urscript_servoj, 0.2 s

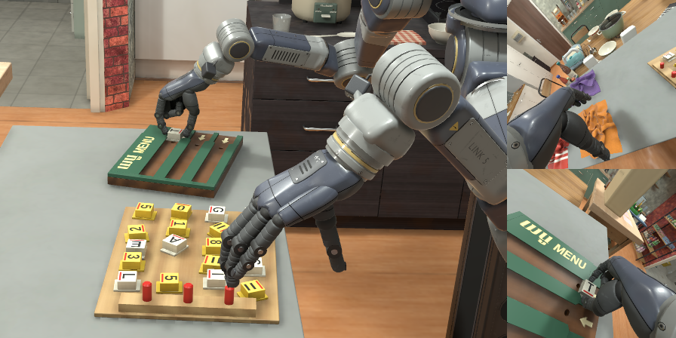R joints 80 45 -84 103 25 -72 36, 490 -355 39, 1 0 -100, 94 -34 1, 17, tips 15 25 124, 16 71 125, 7 45 63, -10 43 56, -22 41 51. L joints 81 68 -39 81 66 -96 -19, 428 549 249, 0 0 -100, -100 0 0, 96, tips 15 12 123, 21 -106 124, 4 -106 125, -13 -107 122, -28 -104 102. Torso joints 598. Base. Camera 596 1319 716, -15 -90 -41, -99 14 5
servoj([1.3934, 0.7859, -1.4739, 1.7898, 0.4300, -1.2480, 0.6340]) # right
rq_move(209) # right
set_thumb([0.015, 0.025, 0.124]) # right
set_index([0.016, 0.071, 0.125]) # right
set_middle([0.007, 0.045, 0.063]) # right
set_ring([-0.010, 0.043, 0.056]) # right
set_little([-0.022, 0.041, 0.051]) # right
servoj([1.4185, 1.1866, -0.6842, 1.4144, 1.1497, -1.6806, -0.3398]) # left
rq_move(0) # left
set_thumb([0.015, 0.012, 0.123]) # left
set_index([0.021, -0.106, 0.124]) # left
set_middle([0.004, -0.106, 0.125]) # left
set_ring([-0.013, -0.107, 0.122]) # left
set_little([-0.028, -0.104, 0.102]) # left
set_torso([0.598])
set_base([0.000, 0.000, 0.0000])

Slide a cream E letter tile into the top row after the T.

rq_move(204) # right
set_thumb([0.015, 0.023, 0.124]) # right
set_index([0.015, 0.071, 0.125]) # right
set_middle([0.007, 0.044, 0.069]) # right
set_ring([-0.010, 0.041, 0.060]) # right
set_little([-0.021, 0.039, 0.054]) # right
set_base([0.000, 0.000, 0.0002])
